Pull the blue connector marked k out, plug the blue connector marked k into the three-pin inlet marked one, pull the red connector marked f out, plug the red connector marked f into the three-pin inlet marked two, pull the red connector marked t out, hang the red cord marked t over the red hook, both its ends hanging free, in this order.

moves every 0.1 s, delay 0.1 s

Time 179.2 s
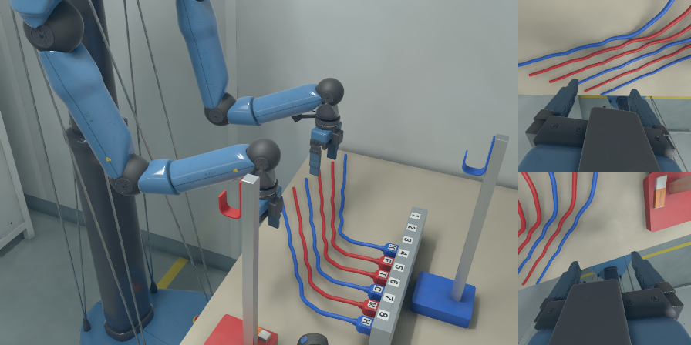C534 R505720508500600500445500416094e428682517 L549720587500600500445500416094e475685607

hold
B502500500
B508501499
B515503497
R502501499 B522505496
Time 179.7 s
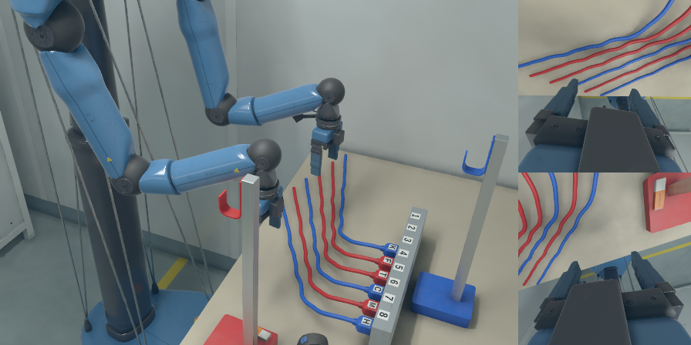C534 R506720507500600500445500416094e430682516 L550720586500600500445500416094e476685606

B527505496
B531506495
B532506494
B531506495
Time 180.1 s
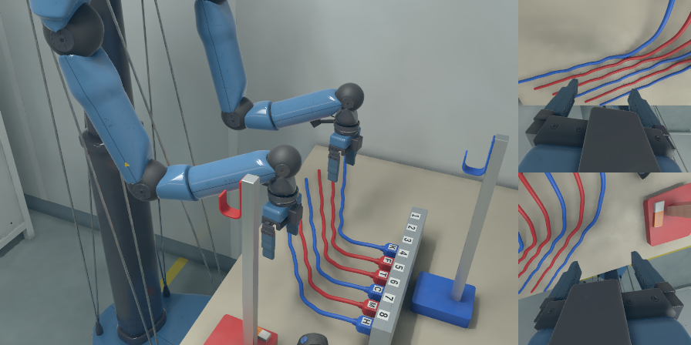C534 R518720500500600500444500417094e440682512 L563720579500600500444500417094e487685601

B529505496
B525505496
B519504496
B513502497
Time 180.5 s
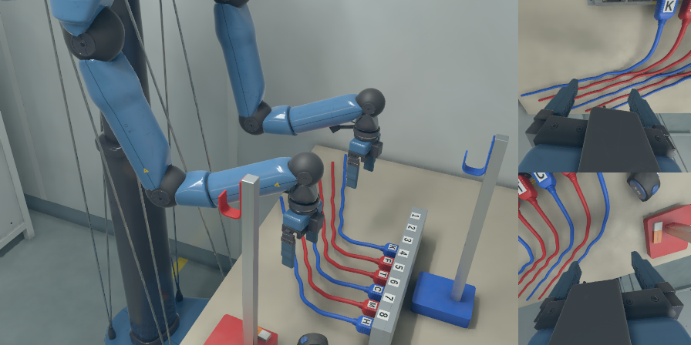C534 R528720494500600500443500418094e451682506 L574720572500600500443500418094e500685594

hold
hold
hold
hold
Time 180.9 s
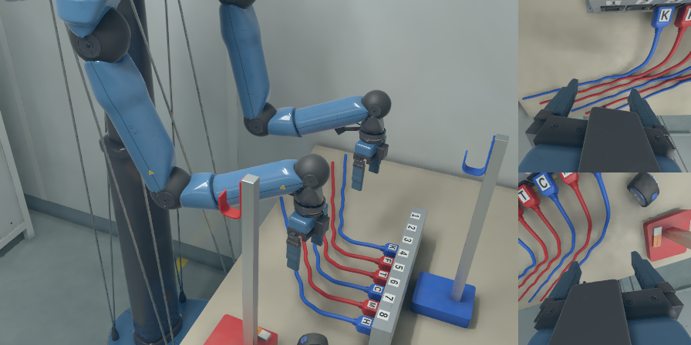C534 R530720493500600500443500418094e453682505 L576720571500600500443500418094e503685593

hold
hold
R492500491499501499500 L503504493500499500460
R480499482498502498500 L503506487500498500460
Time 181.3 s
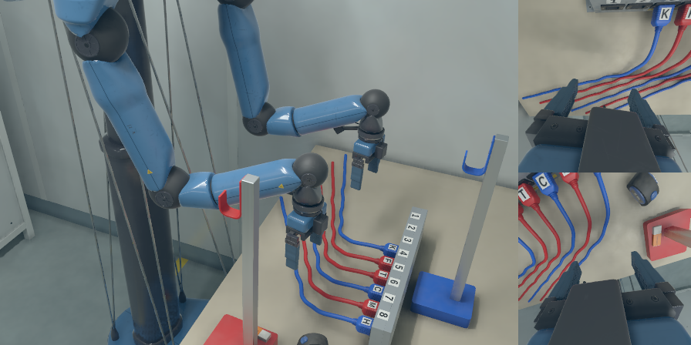C534 R530720493500600500442500418094e453682505 L576720571500600500443500418094e503685593

R470499474497504496500 L503508481500497500460
R463498468496505495500 L504510477500497500500
R461498466495505496500 L506511475500497500460
R462499465495505496500 L507512474500496500470
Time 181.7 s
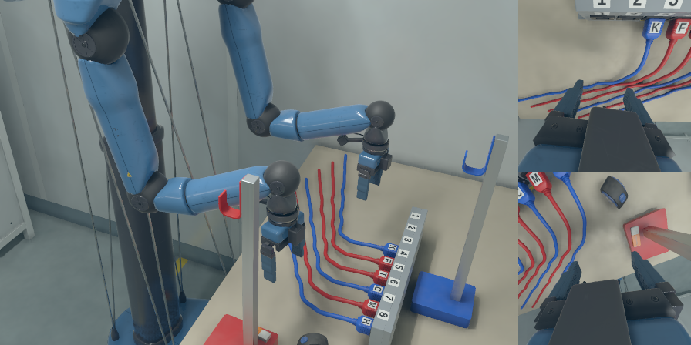C534 R516719480506600495437500422094e441685505 L578725562500600500446500416069e506684590

R462499465495505496500 L507513475500496500500
R462499465495505496500 L507512475499496500500
R459499464495505496500 L507512475499496500500
R459499463495505495500 L505511473500496499500
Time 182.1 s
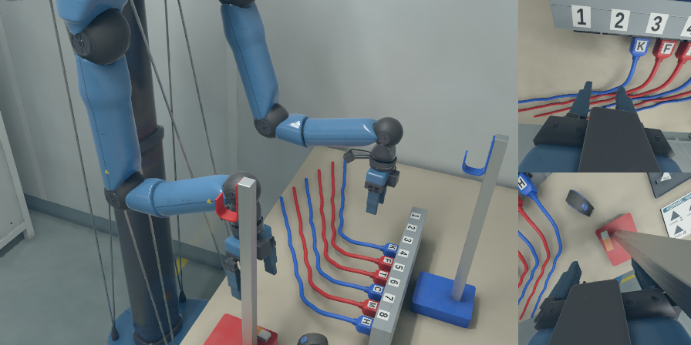C534 R499719465512598487432499427094e427686508 L582731551499600500452500412046e510683586

R458499462495506496500 L505511473500496499500
R457499462496506495500 L505511474500497500500
R461498463495505495500 L506511474500497500500
R464499467495505496500 L507511475500496500500
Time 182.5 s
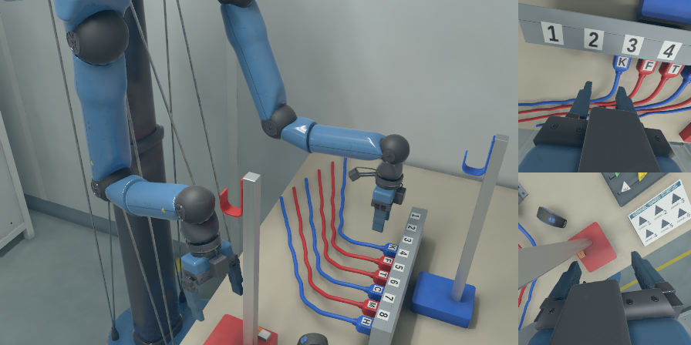C534 R481718449519596480427500432094e418686516 L584736539499600501457500410046e516680581

R472499474496504497500 L506509481
R481499482497503498500 L504506488499498499500
R491499491 L501503495499499499500
hold
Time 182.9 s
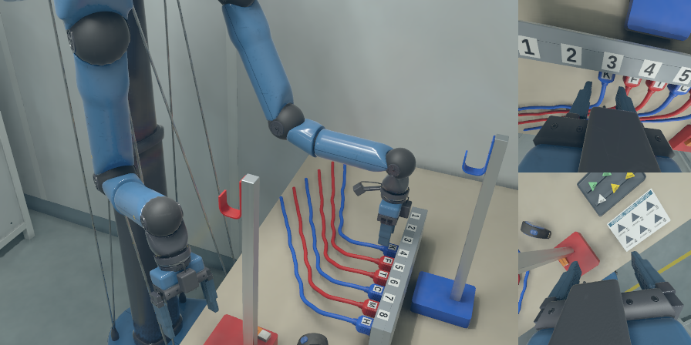C534 R470718439522594474423500436094e418685520 L587740531500600500460500408046e520677576

hold
hold
R500500500
hold
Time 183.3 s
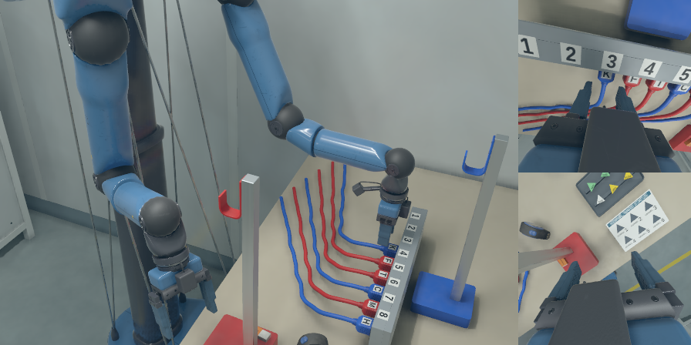C534 R470718439522594474423500436094e419685520 L586740532500600500460500408046e520677576

L501501499
L504508498
L506516496
L506519497
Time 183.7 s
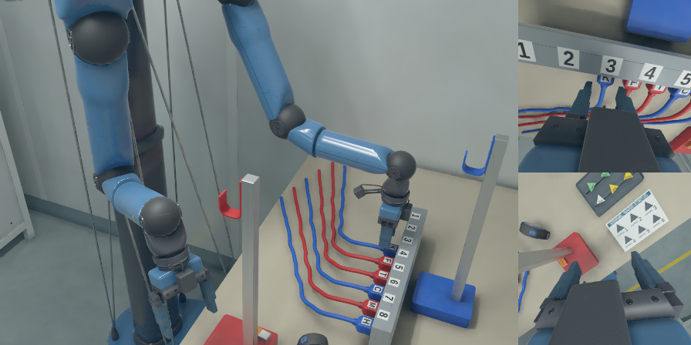C534 R470718439522594474423500436094e418685520 L588742531500600500460500408046e521677575

L504519498
L502517499500499500500
L501513499
L500507500
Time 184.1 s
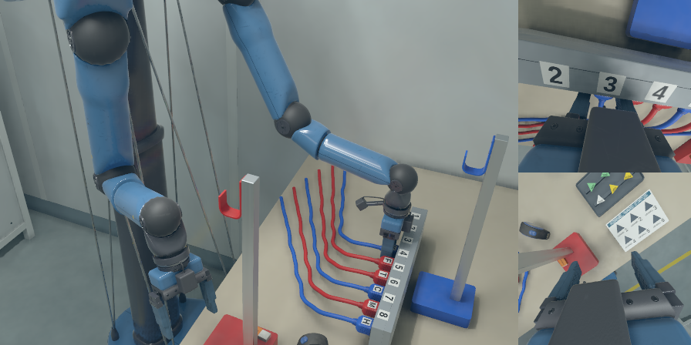C534 R470718439521594474423500436094e418685520 L589750530500600500461500408046e524675573

hold
L500500500
hold
L500500500500500500460
L500500500500500500460
L500500500500500500460
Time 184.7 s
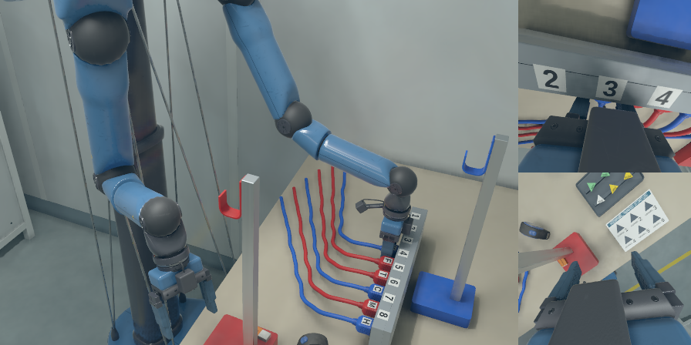C534 R470718439521594474423500436094e418685520 L589752530500600500461500408046e525674573

hold
L500499501500500500464
L499499500
hold
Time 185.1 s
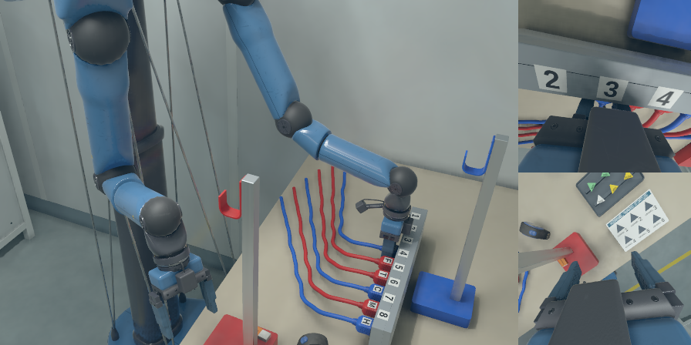C534 R470718439521594474423500436094e418685520 L590752530500600500461500408033e525674573

hold
L493499502
L488499504
L485499504500496501500
L483499504500493501500
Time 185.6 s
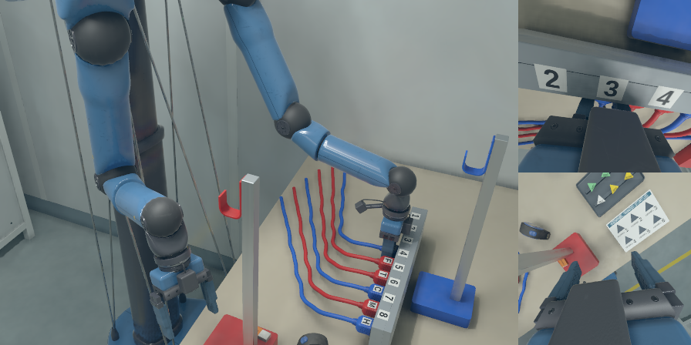C534 R471718439521594474423499436094e419685520 L590752530501600500461500408033e523676574

R495498501500500499500 L484499507501503502500
L485499510501513502500
L484499507501503503500
L483499503501490503500
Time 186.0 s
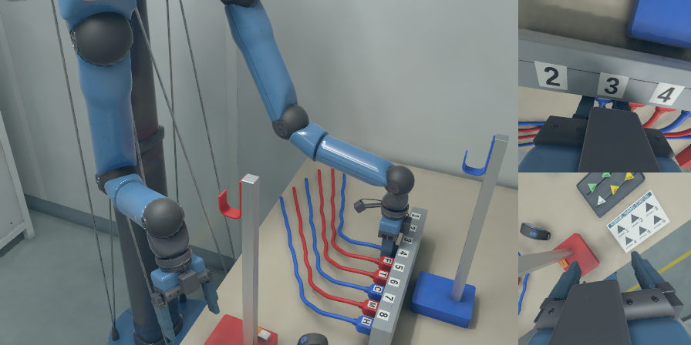C534 R471718438521594474423500436094e419685520 L589752531502600499458500409033e521677575

L484500506502498503500
L485500509502511503500
L484500507501502503500
L483500503501490503500
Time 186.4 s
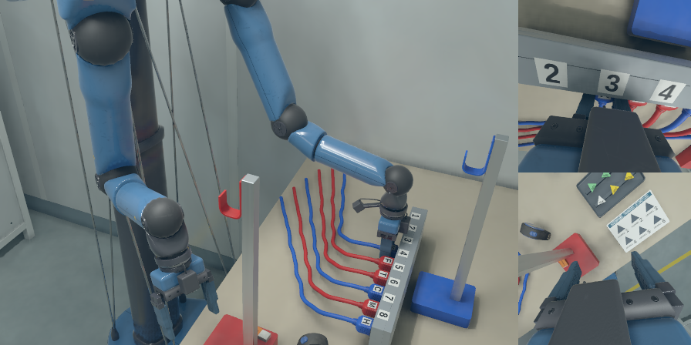C534 R471718438521594474423500436094e419685520 L589752531502600499458500409033e521677575

L484500506502499503500
L486500510501512503500
L488500508501507503500
L490500503501496502500
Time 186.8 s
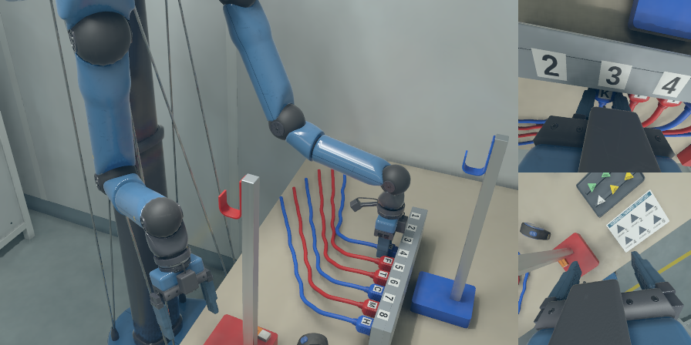C534 R470718439522594474423500436094e419685520 L586752532501600499457500410033e519678576

L497499499
L500500499500498500500
hold
hold
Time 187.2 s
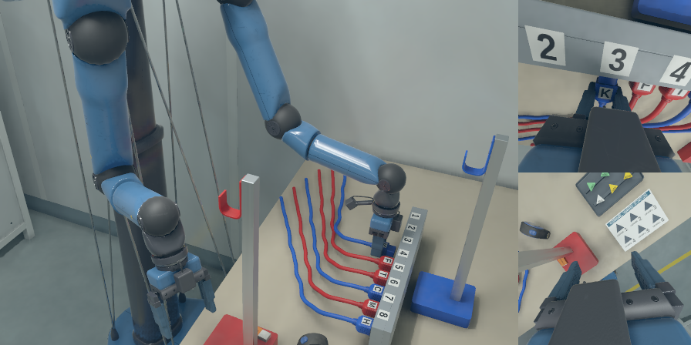C534 R470718439522594474423500436094e418685520 L583752533500600500461500408033e518678576

hold
hold
hold
R500500500 L499498500
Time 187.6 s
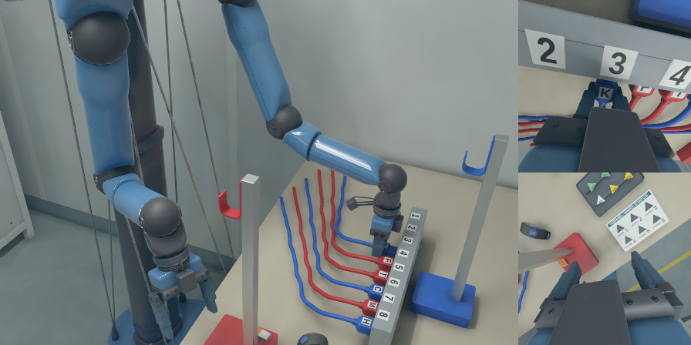C534 R470718439522594474423500436094e419685520 L584752532500600500461500408033e519678576

hold
hold
hold
hold
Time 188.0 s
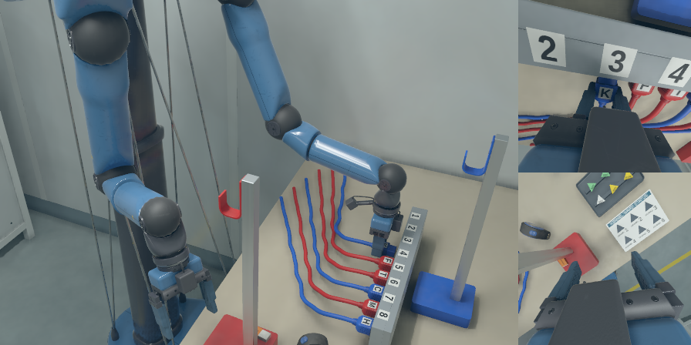C534 R470718439522594474423500436094e419685520 L584751532500600500461500408033e518678576

L493499505
L489499510
L496500516
L506500522
